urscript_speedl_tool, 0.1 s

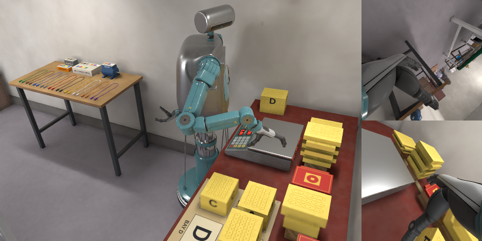R 358 943 1177, 1 100 -1, 100 -1 -4, 96, tips 16 -36 106, 21 130 107, 4 131 108. L -249 1194 1963, -91 -39 15, 39 -92 -4, 96, tips 15 12 123, 21 -106 124, 4 -106 125. Base. Camera 1933, -4 54 84, 100 7 0

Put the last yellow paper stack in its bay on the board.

speedl(in_tool([0.107, 0.039, -0.024, 0.05, 0.02, -0.18]), a=5) # right
rq_move(0) # right
set_thumb([0.000, 0.000, 0.000]) # right
set_index([0.000, 0.000, 0.000]) # right
set_middle([0.000, 0.000, 0.000]) # right
speedl(in_tool([0.000, 0.000, 0.000, 0.00, 0.00, 0.00]), a=5) # left
rq_move(0) # left
set_thumb([0.000, 0.000, 0.000]) # left
set_index([0.000, 0.000, 0.000]) # left
set_middle([0.000, 0.000, 0.000]) # left
set_base([0.000, 0.000, 0.00])
